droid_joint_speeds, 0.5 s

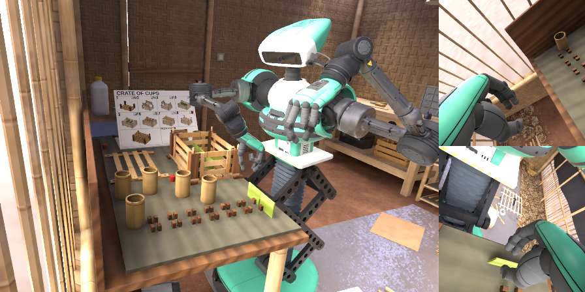R joints 93 6 -89 90 121 -83 -79, 302 120 128, 3 -1 -100, -95 32 -3, 24, tips 15 27 125, 24 67 125, 6 66 126, -10 40 66, -21 39 60. L joints -22 80 70 121 89 -95 21, 386 406 335, 0 0 -100, -100 1 0, 24, tips 15 -27 125, 23 -67 125, 6 -66 125, -10 -40 66, -21 -39 59. Torso joints 242. Base. Camera 870 859 512, -48 -81 -32, -87 49 8

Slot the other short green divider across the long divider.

[-0.10, -0.46, -0.09, -0.55, -0.06, -0.21, -0.48, 0.74, 0.000, 0.000, 0.000, 0.000, 0.000, 0.000, 0.000, 0.000, 0.000, 0.000, 0.000, 0.000, 0.000, 0.000, 0.000, 0.00, 0.00, -0.01, 0.00, 0.00, 0.01, 0.00, 0.75, 0.000, 0.000, 0.000, 0.000, 0.000, 0.000, 0.000, 0.000, 0.000, 0.000, 0.000, 0.000, 0.000, 0.000, 0.000, 0.002, 0.000, 0.000, 0.000]
